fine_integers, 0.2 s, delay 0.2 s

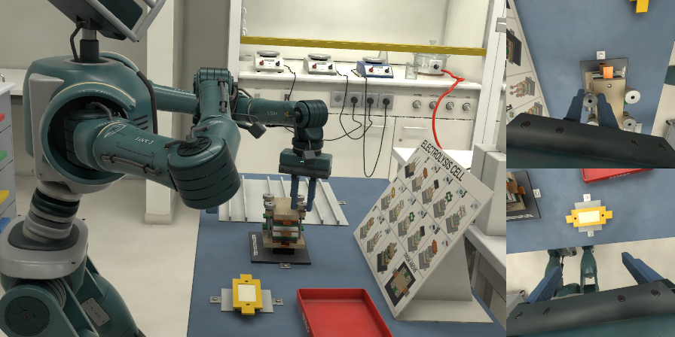R 255 -202 217, -1 0 -100, 0 -100 0, 110. L 488 -7 126, -2 -1 -100, -91 42 1, 24. Base. Camera 128 -1343 619, 17 94 -29, 99 -16 5
25498,-20166,21672,31386,-17,-114,11000,48831,-657,12575,16888,-26285,-67,2418,0,0,0

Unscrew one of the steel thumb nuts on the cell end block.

25579,-20185,21635,31388,-17,-134,11000,49198,-636,12579,24238,-19919,-8,0,-20,-1,2
